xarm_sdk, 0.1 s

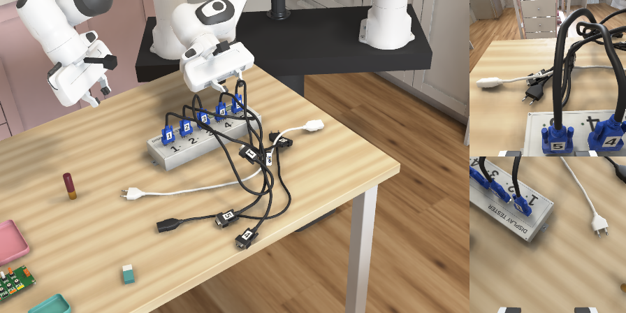R 725 -461 996, 15 45 -88, 94 -34 -1, 39. L 566 -148 905, 74 53 -42, 57 -82 -4, 39. Camera 2045 -57 1852, -78 -5 -63, -2 100 -6
right.set_servo_cartesian([725.0, -461.5, 996.4, -179.1, -28.2, 69.7])
right.set_gripper_position(418)
left.set_servo_cartesian([565.6, -148.3, 905.5, -174.3, -65.3, 29.3])
left.set_gripper_position(414)

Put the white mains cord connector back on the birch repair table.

right.set_servo_cartesian([724.8, -461.7, 996.7, -179.2, -28.2, 69.7])
left.set_servo_cartesian([544.9, -131.9, 922.1, -165.1, -59.8, 18.3])
